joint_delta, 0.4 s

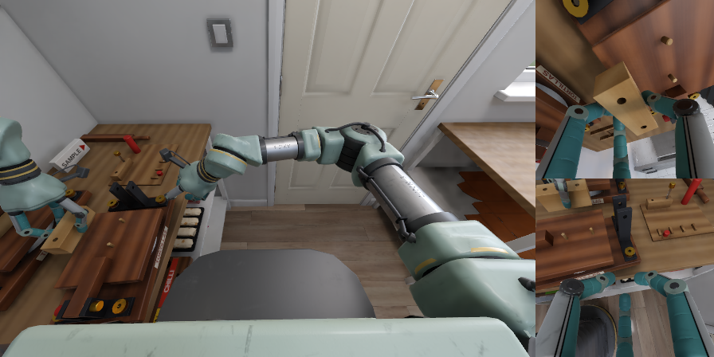R joints 81 3 -89 106 -135 59 -46, 401 244 136, 12 71 -69, 79 -49 -37, 32, tips 0 -24 147, 21 12 146, -20 12 147. L joints 91 85 -89 108 -135 139 -113, 297 501 130, -32 -1 -95, 11 -99 -3, 27, tips 0 34 147, 8 -13 141, -6 -13 141. Torso joints 381. Base. Camera 102 3 551, 64 -1 -77, -1 -100 0

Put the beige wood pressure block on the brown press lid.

R500499500499499501500499t500499500i500500500m500500500 L443452549580616413687485t500459478i502527492m497526493 B500500500
